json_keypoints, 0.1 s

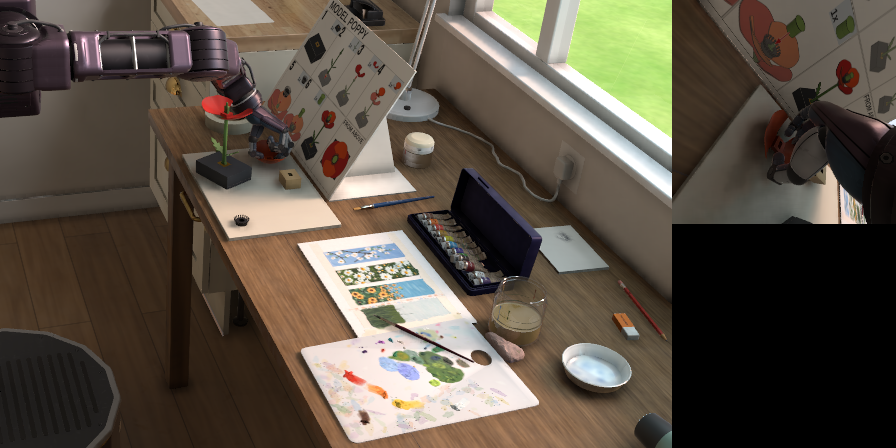R 576 -3 13, -7 -30 -95, 99 -14 -3, 16, tips 14 20 91, 14 59 92, 5 37 62, -8 34 56, -18 33 50. Base. Camera -87 -1754 992, 37 78 -51, 92 -37 10
{"arm": {"points": [584.9, 33.6, 126.8, 558.5, 0.0, 13.3, 593.6, -5.1, 12.2], "thumb": [14.1, 19.8, 90.7], "index": [13.9, 59.2, 91.9], "middle": [5.4, 36.7, 62.0], "ring": [-8.5, 33.9, 55.6], "little": [-18.1, 33.1, 49.6]}, "base": [0.0, 0.0, 0.000]}

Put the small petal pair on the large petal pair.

{"arm": {"points": [584.7, 33.6, 120.6, 558.4, 0.0, 7.0, 593.7, -5.0, 5.9], "thumb": [14.1, 19.7, 90.8], "index": [13.7, 59.2, 91.8], "middle": [5.4, 36.9, 61.3], "little": [-17.9, 33.1, 49.8]}}
